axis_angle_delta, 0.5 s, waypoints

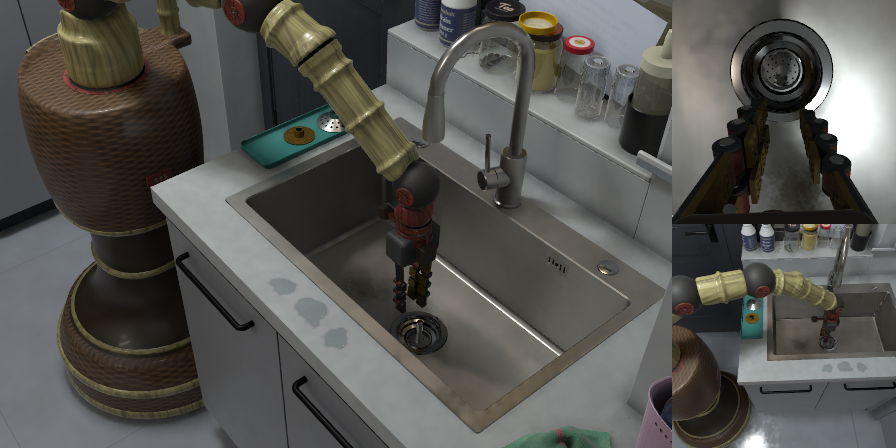R 758 225 646, 0 0 -100, -1 -100 0, 28. Base. Camera 1548 -553 1793, -60 46 -65, 62 78 -2

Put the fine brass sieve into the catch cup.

position: -10.4 0.5 6.9; rotation: 0.24 0.97 0.05 0.4; gripper: 4.6
base: 0.0 0.0 0.0
